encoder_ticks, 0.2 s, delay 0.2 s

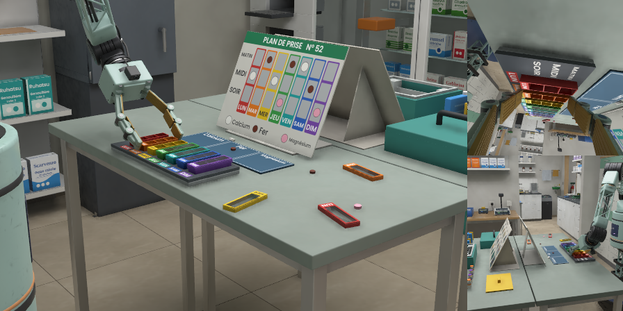R joints -46 70 76 -33 80 -23, 671 406 46, 0 -79 -61, 100 -1 0, 115. Torso joints 262. Base. Camera -242 -1112 546, 58 76 -30, 79 -61 -1
1521,2840,2908,1668,2956,1782,115,262,0,0,2048

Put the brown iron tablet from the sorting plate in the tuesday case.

1521,2829,2913,1668,2960,1779,112,262,0,0,2048
